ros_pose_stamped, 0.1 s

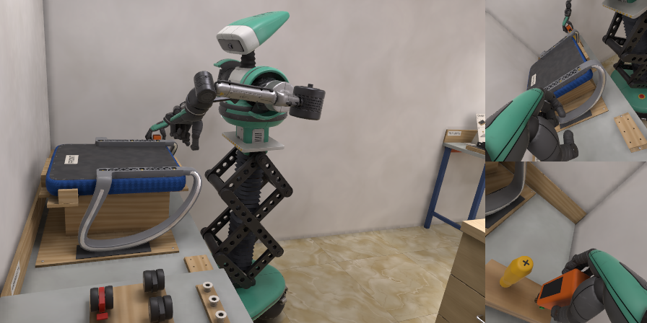R 300 -589 165, 3 -7 -100, 99 -14 4, 53, tips 14 10 124, 21 77 126, 4 78 126, -13 72 122, -27 75 110. L 365 446 436, 1 0 -100, -16 99 -1, 13, tips 17 -27 106, 17 -66 107, 6 -43 74, -10 -41 65, -21 -39 59. Base. Camera 622 1466 739, -37 -88 -30, -93 36 10
right_pose: {position: {x: 0.2998, y: -0.5889, z: 0.1649}, orientation: {x: 0.755, y: 0.654, z: -0.011, w: 0.035}}
right_gripper: {position: 0.0531}
right_thumb: {thumb_x: 0.0136, thumb_y: 0.0097, thumb_z: 0.1243}
right_index: {index_x: 0.0211, index_y: 0.0772, index_z: 0.1257}
right_middle: {middle_x: 0.0039, middle_y: 0.0784, middle_z: 0.1259}
right_ring: {ring_x: -0.0130, ring_y: 0.0722, ring_z: 0.1217}
right_little: {little_x: -0.0273, little_y: 0.0750, little_z: 0.1100}
left_pose: {position: {x: 0.3653, y: 0.4462, z: 0.4363}, orientation: {x: -0.080, y: 0.997, z: -0.002, w: 0.003}}
left_gripper: {position: 0.0127}
left_thumb: {thumb_x: 0.0172, thumb_y: -0.0270, thumb_z: 0.1061}
left_index: {index_x: 0.0173, index_y: -0.0663, index_z: 0.1075}
left_middle: {middle_x: 0.0059, middle_y: -0.0431, middle_z: 0.0738}
left_ring: {ring_x: -0.0098, ring_y: -0.0407, ring_z: 0.0655}
left_little: {little_x: -0.0211, little_y: -0.0392, little_z: 0.0593}
base: {forward: 0.0000, left: 0.0000, turn_left: 0.000}

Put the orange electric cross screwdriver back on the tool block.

right_pose: {position: {x: 0.2996, y: -0.5889, z: 0.1647}, orientation: {x: 0.755, y: 0.654, z: -0.012, w: 0.035}}
right_gripper: {position: 0.0676}
right_thumb: {thumb_x: 0.0146, thumb_y: 0.0057, thumb_z: 0.1243}
right_index: {index_x: 0.0211, index_y: 0.0871, index_z: 0.1248}
right_middle: {middle_x: 0.0039, middle_y: 0.0876, middle_z: 0.1251}
right_ring: {ring_x: -0.0129, ring_y: 0.0881, ring_z: 0.1215}
right_little: {little_x: -0.0271, little_y: 0.0879, little_z: 0.1097}
left_pose: {position: {x: 0.3654, y: 0.4461, z: 0.4364}, orientation: {x: -0.080, y: 0.997, z: -0.003, w: 0.003}}
left_gripper: {position: 0.0128}
left_thumb: {thumb_x: 0.0171, thumb_y: -0.0271, thumb_z: 0.1061}
left_index: {index_x: 0.0173, index_y: -0.0662, index_z: 0.1074}
left_middle: {middle_x: 0.0058, middle_y: -0.0432, middle_z: 0.0740}
left_little: {little_x: -0.0214, little_y: -0.0393, little_z: 0.0588}
base: {forward: -0.0002, left: 0.0002, turn_left: 0.000}
